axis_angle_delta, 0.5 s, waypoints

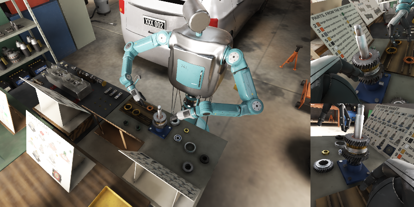R 371 -220 105, -35 39 -85, 75 66 0, 32, tips 15 14 124, 15 79 125, 6 43 74. L 392 81 157, -30 -34 -89, -74 67 0, 96, tips 15 9 124, 23 -101 126, 6 -103 125. Base. Camera 1075 396 1105, -54 -40 -74, -56 83 -4

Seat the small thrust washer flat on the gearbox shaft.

right position: -2.5 -1.6 -2.1; rotation: 0.00 0.01 1.00 28.2; gripper: 3.2; thumb: 0.0 0.0 0.0; index: 0.0 0.0 0.0; middle: 0.0 0.1 0.0
left position: -5.9 4.1 -2.5; rotation: -0.03 0.04 -1.00 7.7; gripper: 9.6; thumb: 0.0 0.0 0.0; index: 0.0 -0.2 -0.1; middle: 0.0 0.0 0.0
base: 0.0 0.0 0.0
